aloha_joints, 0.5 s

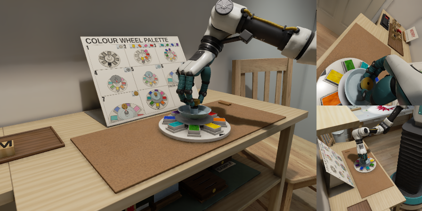R joints 22 24 92 55 -91 -51, 494 -287 90, -1 -1 -100, 53 85 -1, 22, tips 15 28 124, 24 65 126, 6 65 125, -10 41 60, -21 40 54. Torso joints 386. Base. Camera 317 296 256, 43 -86 -29, -89 -45 -1
[0.377, 0.425, 1.603, 0.954, -1.581, -0.893, 0.23, 0.015, 0.028, 0.124, 0.024, 0.065, 0.126, 0.006, 0.065, 0.125, -0.010, 0.041, 0.060, -0.021, 0.040, 0.054, 0.386, 0.000, 0.000, 0.000]

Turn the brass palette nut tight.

[0.188, 0.196, 1.838, 0.165, -1.358, 0.065, 0.08, 0.016, 0.040, 0.121, 0.022, 0.056, 0.123, 0.006, 0.058, 0.123, -0.011, 0.042, 0.056, -0.021, 0.041, 0.051, 0.386, 0.000, 0.000, 0.000]
